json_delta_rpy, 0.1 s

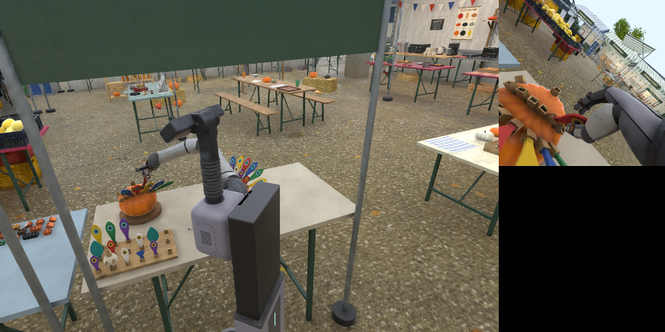R 683 -309 233, 31 -1 -95, 79 -55 26, 25, tips 12 19 104, 20 56 106, 6 58 105, -9 36 50. Base. Camera -431 710 936, 39 -81 -43, -91 -41 -5

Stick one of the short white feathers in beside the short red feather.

{"arm": {"position": {"x": -3.6, "y": -1.0, "z": 6.8}, "grip": 0.44, "ring": {"ring_x": 1.0, "ring_y": -0.6, "ring_z": 2.0}}}
